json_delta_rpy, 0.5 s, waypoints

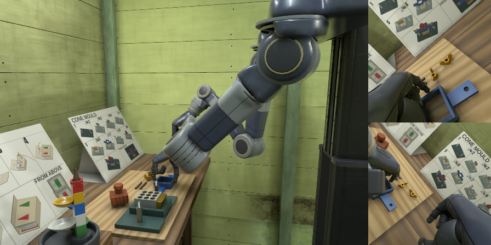R 423 -337 140, 0 0 -100, 94 34 0, 18, tips 15 24 125, 15 69 126, 7 44 75, -10 40 66, -21 39 60. L 449 -158 40, 0 0 -100, -100 4 0, 46, tips 15 -6 124, 15 -89 125, 6 -44 74, -10 -41 66, -21 -39 60. Base. Camera 166 764 427, 21 -96 -18, -98 -22 -1

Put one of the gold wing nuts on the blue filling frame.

{"right": {"position": {"x": 0.1, "y": 0.0, "z": 0.0}, "grip": 0.19, "thumb": {"thumb_x": -0.3, "thumb_y": 0.0, "thumb_z": -0.1}, "index": {"index_x": -0.2, "index_y": 0.2, "index_z": 0.0}, "middle": {"middle_x": 0.0, "middle_y": 0.0, "middle_z": 0.1}, "ring": {"ring_x": 0.0, "ring_y": 0.0, "ring_z": 0.1}, "little": {"little_x": 0.3, "little_y": 0.0, "little_z": 0.1}}, "left": {"position": {"x": 0.6, "y": -0.2, "z": -7.2}, "rotation": {"roll": -0.1, "pitch": -0.1, "yaw": -0.3}, "grip": 0.28, "thumb": {"thumb_x": 1.0, "thumb_y": -22.2, "thumb_z": -1.1}, "index": {"index_x": 1.9, "index_y": 21.4, "index_z": -1.1}, "middle": {"middle_x": 0.0, "middle_y": 0.0, "middle_z": -3.0}, "ring": {"ring_x": 0.0, "ring_y": 0.0, "ring_z": -3.0}, "little": {"little_x": 0.0, "little_y": 0.0, "little_z": -3.0}}, "base": {"forward": 0.3, "left": 0.1, "turn_left": 0.0}}
